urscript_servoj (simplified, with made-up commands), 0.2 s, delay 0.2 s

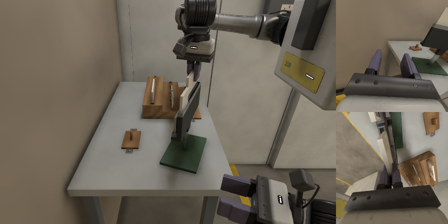R joints 94 11 -81 102 96 -99 22, 432 45 265, 0 -1 -100, 94 -35 0, 6. L joints -30 37 20 131 82 -15 141, 399 367 143, 94 -35 1, -35 -94 0, 48. Torso joints 321. Base. Camera 523 624 474, -3 -87 -50, -100 2 2
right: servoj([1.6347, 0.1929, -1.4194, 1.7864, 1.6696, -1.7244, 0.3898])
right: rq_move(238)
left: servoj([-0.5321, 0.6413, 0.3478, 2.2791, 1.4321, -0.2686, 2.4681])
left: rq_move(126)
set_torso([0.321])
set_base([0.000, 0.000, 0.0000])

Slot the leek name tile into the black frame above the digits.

right: servoj([1.6261, 0.1810, -1.4262, 1.7910, 1.6604, -1.7171, 0.4041])
right: rq_move(255)
